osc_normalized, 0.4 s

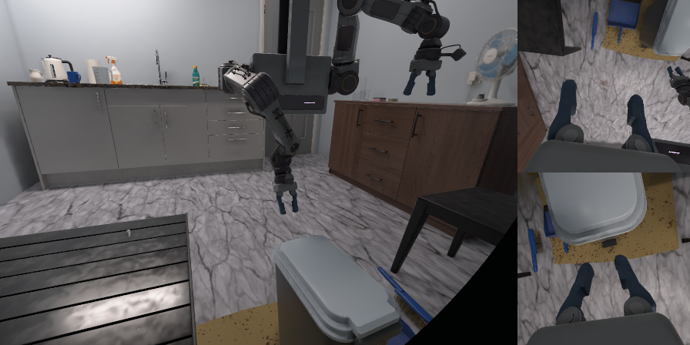R 269 -49 467, 44 9 -89, 20 -98 0, 30. L 273 363 857, 0 0 -100, 0 -100 0, 72. Base. Camera 957 -283 839, -93 17 -32, 18 98 1

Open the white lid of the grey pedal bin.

[-0.007, -0.001, -0.016, -0.001, -0.009, 0.001, 0.16, 0.000, 0.000, 0.000, 0.000, 0.000, 0.000, -1.00, 0.000, 0.000, 0.000]
